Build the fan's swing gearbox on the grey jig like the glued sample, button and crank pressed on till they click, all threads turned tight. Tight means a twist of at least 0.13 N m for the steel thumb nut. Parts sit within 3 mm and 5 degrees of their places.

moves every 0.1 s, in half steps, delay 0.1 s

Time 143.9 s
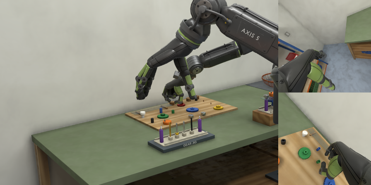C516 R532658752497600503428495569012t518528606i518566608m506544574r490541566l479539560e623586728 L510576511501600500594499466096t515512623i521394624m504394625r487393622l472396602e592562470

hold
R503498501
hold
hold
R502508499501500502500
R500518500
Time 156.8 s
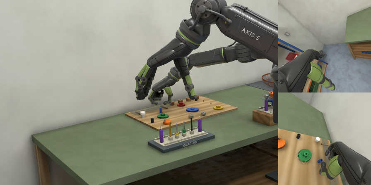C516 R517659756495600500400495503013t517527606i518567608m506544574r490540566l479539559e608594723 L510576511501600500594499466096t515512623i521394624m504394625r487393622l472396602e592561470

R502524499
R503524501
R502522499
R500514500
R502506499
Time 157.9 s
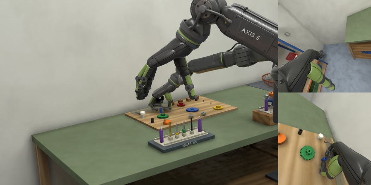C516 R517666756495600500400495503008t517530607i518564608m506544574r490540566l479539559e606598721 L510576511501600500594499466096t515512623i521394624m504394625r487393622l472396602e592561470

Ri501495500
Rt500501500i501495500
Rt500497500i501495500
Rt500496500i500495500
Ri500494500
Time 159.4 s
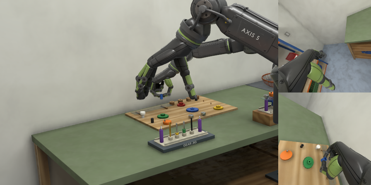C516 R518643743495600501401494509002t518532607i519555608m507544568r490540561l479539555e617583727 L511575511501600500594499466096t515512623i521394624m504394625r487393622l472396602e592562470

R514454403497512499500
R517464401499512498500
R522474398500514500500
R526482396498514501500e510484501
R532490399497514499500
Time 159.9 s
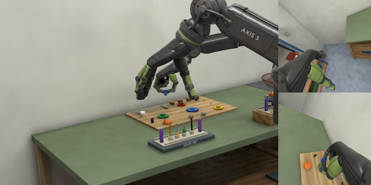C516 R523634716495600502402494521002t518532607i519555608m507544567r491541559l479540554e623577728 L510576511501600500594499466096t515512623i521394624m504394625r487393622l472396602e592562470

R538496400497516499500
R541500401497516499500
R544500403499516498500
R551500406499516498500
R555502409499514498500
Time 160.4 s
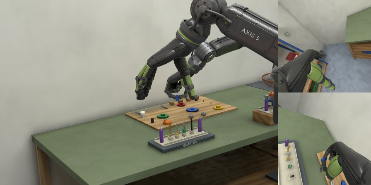C516 R535634687495600502407495536002t518532607i519555608m507544567r491541559l479540554e619578728 L510576511501600500594499466096t515512623i521394624m504394625r487393622l472396602e592562470

R551512422497514499500
R544524441498512501500e467508492
R529534466
R513534487499502498500
R503522498
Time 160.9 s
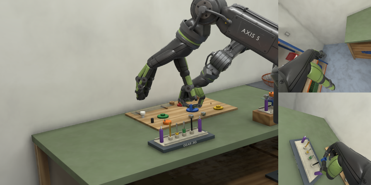C516 R543640676496600502410495543002t518532607i519555608m507544567r491541559l479540554e613581726 L510576510501600500594499466096t515512623i521394624m504394625r487393622l472396602e592562470

R501506502
hold
hold
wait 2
R502500503
hold
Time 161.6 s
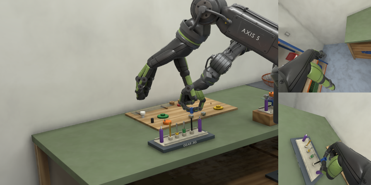C516 R543641676496600501410496543002t518532607i519555608m507544567r491541559l479540554e613581726 L510576510501600500594499466096t515512623i521394624m504394625r487393622l472396602e592562470

hold
hold
R500512504
R499526505
R500528504
R501520502
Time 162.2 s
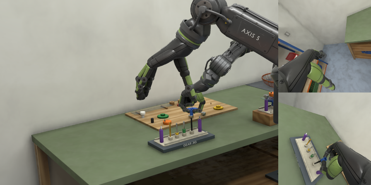C516 R543645676496600501410496543002t518532607i519555608m507544567r491541559l479540554e613583726 L510576510501600500594499466096t515512623i521394624m504394625r487393622l472396602e592562470

R503510501
hold
hold
hold
R501516502
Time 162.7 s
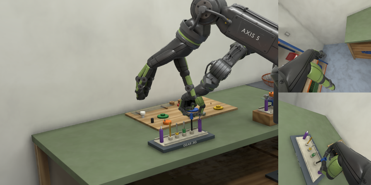C516 R543648676496600501410496543002t518532607i519555608m507544567r491541559l479540554e613584726 L510576510501600500594499466096t515512623i521394624m504394625r487393622l472396602e592562470

R499532503t500502498i500496498m500500499r499501499l500500499
R501542502
R500542500e490516495
R501536502
R501524502
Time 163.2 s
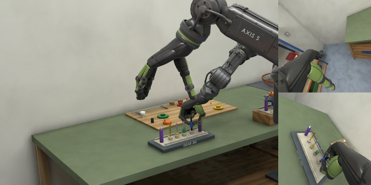C516 R543658677496600501410496543002t518532606i519555608m507544566r490542558l478540553e611589725 L510576510501600500594499466096t515512623i521394624m504394625r487393622l472396602e592562470

R503512501
hold
hold
Rt500501499i500497499
Ri500499500
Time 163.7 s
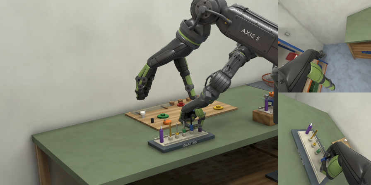C516 R543659676496600501410496543002t518532606i519555609m507544566r490542558l478540553e611590725 L510576510501600500594499466096t515512623i521394624m504394625r487393622l472396602e592562470

Rt500499500i500501500
Rt500496501i500503500
Rt500494500i500505499
Rt499489501i498515499m500500504r500499503l500500502
Rt499493501i498512499m500500506r500499505
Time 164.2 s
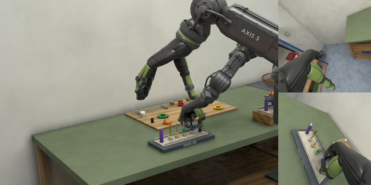C516 R543659676496600501410496543015t517524607i518565608m507544568r490541560l478540554e611589725 L510576510501600500594499466096t515512623i521394624m504394625r487393622l472396602e592562470

Rt499498500r500500504
Rm499500504r500501503l500500502
Rm499500503r500500502
R501494502r500499503
R501476502i500499500m500500501r500500502l500500502
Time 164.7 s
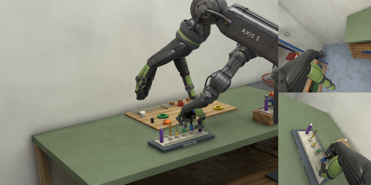C516 R543659676496600501410496543018t517524607i517570608m506544574r490541564l478540557e611589725 L510576510501600500594499466096t515512623i521394624m504394625r487393622l472396602e592562470

R503454501r500500502
R503430501r500500501
R503412501l501500501e508456505
R500400504e508448505
R497400514500504500500l501499501e511450503
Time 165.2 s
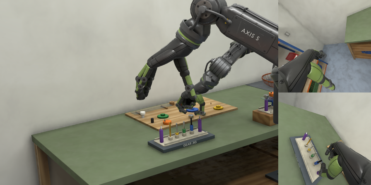C516 R542640677496600502410496543017t517524607i517569608m506544574r490540566l478540559e613580726 L510576510501600500594499466096t515512623i521394624m504394625r487393622l472396602e592562470

R483430545500510500500
R469464580500516500500
R465488601500518500500
R468496606500518500500
R475498609500520500500
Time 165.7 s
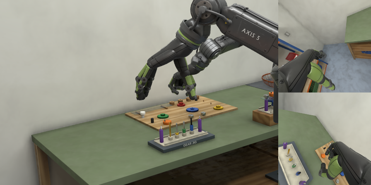C516 R534630700497600502417496556017t517524607i517569608m506544574r490540566l479539559e620576728 L510576511501600500594499466096t515512623i521394624m504394625r487393622l472396602e592561470

R482498606500520500500
R488498608500518500500
R493498609501518502500e520498502
R499498610501518502500e520492502
R504498607501518502500
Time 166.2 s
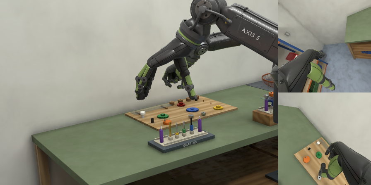C516 R531630729497600502428496569017t517524607i517569608m506544574r490540566l479539559e625576728 L510576511501600500594499466096t515512623i521394624m504394625r487393622l472396602e592562470

R510498606500516500500
R513502607502516499500
R519510605502516499500
R523518603501516502500
R528528600501516502500
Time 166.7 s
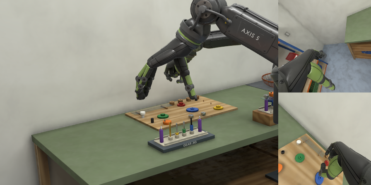C516 R535632755498600503438496578017t517524607i517569608m506544574r490540566l479539559e628578729 L510576511501600500594499466096t515512623i521394624m504394625r487393622l472396602e592562470

R529540595500516500500
R530552585500514500500e496510500
R529564576503512501500e490514499
R522570557503508501500e487520498
R516572535501506502500
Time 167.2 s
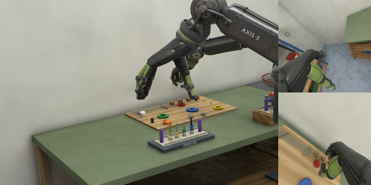C516 R542648777498600503448496585017t517524607i517569608m506544574r490540566l479539559e626582729 L511576511501600500594499466096t515512623i521394624m504394625r487393622l472396602e592562470

R508558516
R503540505
R502520499
hold
hold
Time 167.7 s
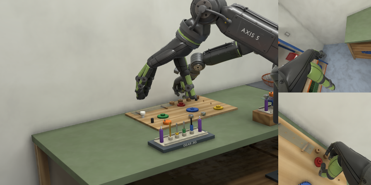C516 R543658779498600504449496586017t517524607i517569608m506544574r490540566l479539559e624586728 L510576511501600500594499466096t515512623i521394624m504394625r487393622l472396602e592562470

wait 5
R501496497
hold
R502498499
hold
R502504499
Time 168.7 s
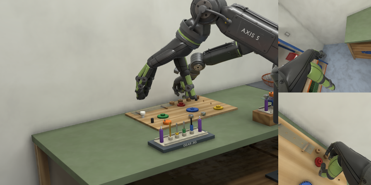C516 R543657779498600504449496586017t517524607i517569608m506544574r490540566l479539559e624586728 L510576511501600500594499466096t515512623i521394624m504394625r487393622l472396602e592562470

R502514499499500498500
R502522499
R502526499
R502524499
R502518499
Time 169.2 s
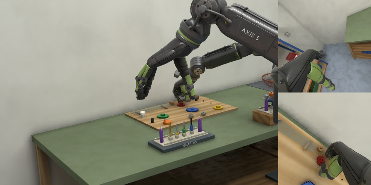C516 R544664779499600503449497586017t517524607i517569608m506544574r490540566l479539559e622588728 L510576511501600500594499466096t515512623i521394624m504394625r487393622l472396602e592562470

R502510499
hold
R502500499
hold
hold
Rt501505500i501495500
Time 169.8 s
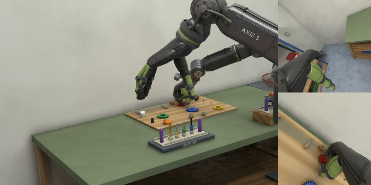C516 R544665779499600503449497586017t517524607i517569608m506544574r490540566l479539559e622589727 L510576511501600500594499466096t515512623i521394624m504394625r487393622l472396602e592562470

hold
Ri501495500
Ri500495500
Rt500501500i500495500
Rt499497500i500495500
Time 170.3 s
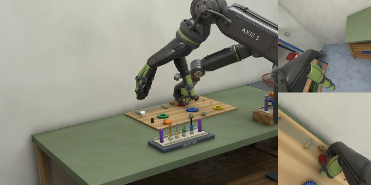C516 R544665779499600503449497586008t518529607i518561608m506544574r490540566l479539559e622589727 L510576511501600500594499466096t515512623i521394624m504394625r487393622l472396602e592562470

Ri501495500
Ri501495500
Ri501495500
Rt501501500i500499500
Rt501504499i500498498r500500499
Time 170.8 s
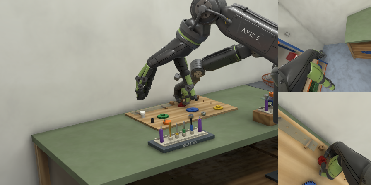C516 R544665779499600503449497586009t517526607i519557609m506544574r490540566l479539559e622589727 L510576511501600500594499466096t515512623i521394624m504394625r487393622l472396602e592562470

Rt501506498i501496497m500500497r500500497l500500497
R500496500t500506498l501500497
R500494500t500506497i501492496m500500497r500500497
R500486500i501492496m500500497r500500497l501501498
R502472499t499504497m500500497l500500498
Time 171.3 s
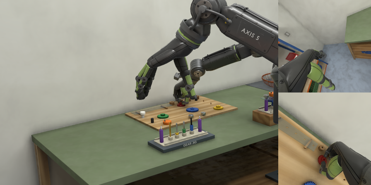C516 R543664779499600503449497586007t518529608i518560609m506544570r490540563l479540556e622588728 L510576511501600500594499466096t515512623i521394624m504394625r487393622l472396602e592562470

R501452495
R502434487500498500500m500500497r500500497l500500498
R498420473500494500500e525466506
R494412455500492500500m500500497r500501497l500501498
R491414438500490500500
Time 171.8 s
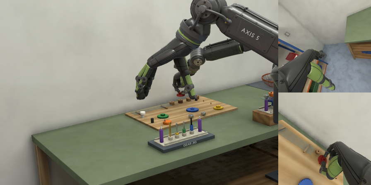C516 R542646773498600503446496584007t518530608i519560609m506544566r490540559l479540553e628581729 L511575511501600500594499466096t515512623i521394624m504394625r487393622l472396602e592562470

R488424426500488500500m500500497r500501498l500501498
R486436415500486500500
R485448409500486500500
R483458405499484498500m500501499r500501499l500501499
R482466401497484499500e495484499
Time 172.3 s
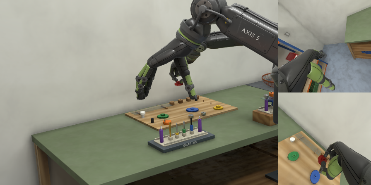C516 R538630750498600504436496577007t518530608i519560609m506544563r490541557l478541551e632578729 L511576511501600500594499466096t515512623i521394624m504394625r487393622l472396602e592562470

R482474396497482499500
R482482396500482500500r499501499
R480490398500482500500
R480496398499484498500
R481498395497484499500
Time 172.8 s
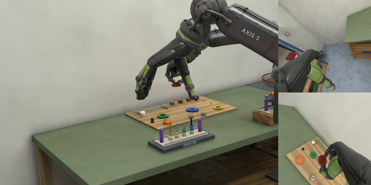C516 R533626722498600503424496565007t518530608i519560609m506545563r490542556l478542551e626576729 L511576511501600500594499466096t515512623i521394624m504394625r487393622l472396602e592562470

R481500395498482501500e455488492
R482500396500482500500e453488491
R482498396500482500500e442494486
R484498395499482498500e441494484
R482498396497482499500
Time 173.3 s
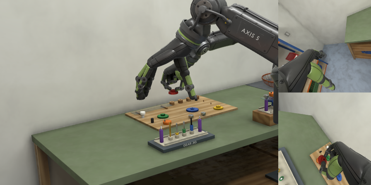C516 R527626691498600502414497551007t518530608i519560609m506545563r490542556l478542551e612574725 L510576511501600500594499466096t515512623i521394624m504394625r487393622l472396602e592562470

R482498396498482501500
R482500396500482500500
R483506403500484500500
R487518417498486501500e440504466
R493530441498490501500e460508477
